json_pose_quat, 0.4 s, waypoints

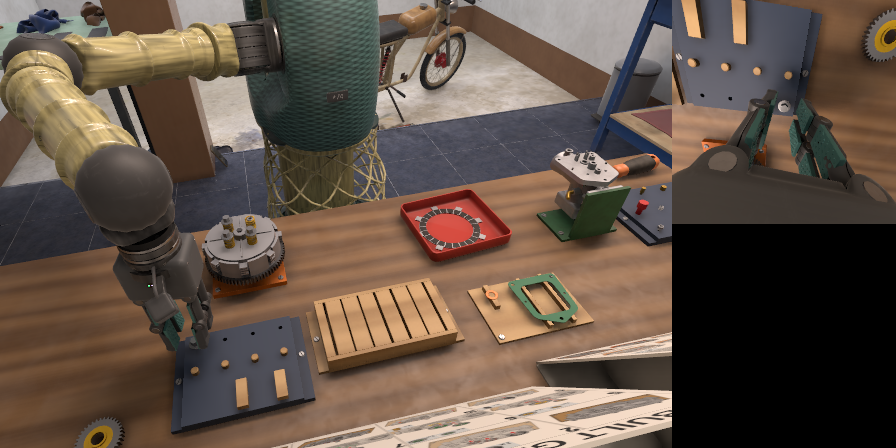R 872 -417 59, -1 0 -100, -23 -97 0, 28. Base. Camera 1266 -307 529, -73 19 -65, 29 96 -4
{"arm": {"position": [0.872, -0.417, 0.059], "rotation": [0.001, -0.993, 0.118, 0.003], "gripper": 0.028}, "base": [0.000, 0.000, 0.000]}

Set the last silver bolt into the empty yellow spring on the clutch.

{"arm": {"position": [0.872, -0.417, 0.039], "gripper": 0.015}}
